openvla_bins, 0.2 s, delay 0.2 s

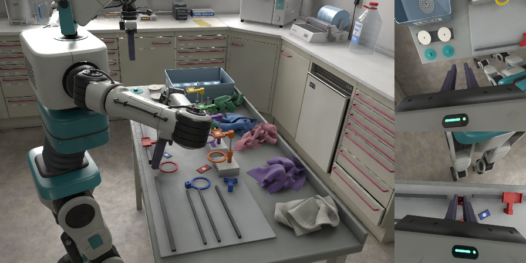R -147 112 1219, -29 85 43, -15 -49 86, 15. L -297 -341 1577, -3 87 49, 24 48 -84, 24. Base. Camera 738, 3 -87 -49

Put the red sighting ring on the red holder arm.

129 93 136 126 186 160 0 128 128 128 128 128 128 48 128 128 128
